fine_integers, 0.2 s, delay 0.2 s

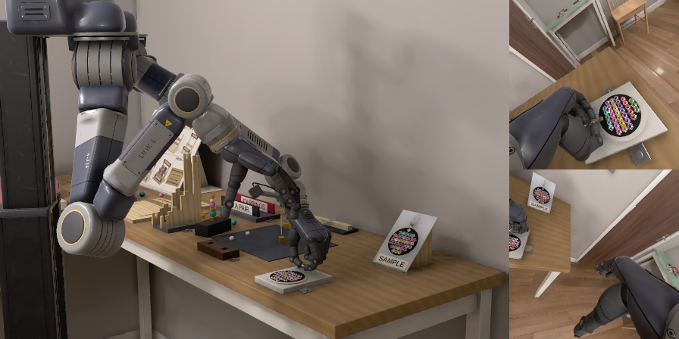R 348 -351 232, 0 0 -100, 100 0 0, 96, tips 15 -12 123, 21 106 124, 4 106 125, -13 107 122, -28 104 102. L 480 -57 20, -9 -5 -99, -53 85 0, 1, tips 17 -34 106, 18 -57 108, 6 -44 70, -10 -40 63, -21 -39 57. Base. Camera 218 -1556 528, 10 98 -18, 99 -11 -2
34822,-35058,23195,-22197,-22190,5,9600,1497,-1203,12307,2111,10564,12424,395,10632,12533,-1254,10667,12163,-2815,10435,10223,47972,-5736,2011,8467,-29202,382,137,1717,-3400,10607,1843,-5707,10785,649,-4369,7040,-983,-4032,6298,-2133,-3934,5672,0,0,0

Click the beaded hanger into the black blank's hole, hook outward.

34825,-35065,23192,-22200,-22193,13,9600,1492,-1200,12307,2112,10562,12425,393,10631,12533,-1256,10666,12164,-2816,10434,10224,48175,-5832,1352,8490,-29305,441,11,1719,-3459,10565,1832,-5561,10716,638,-4359,7081,-990,-4043,6287,-2105,-3933,5660,-4,3,4
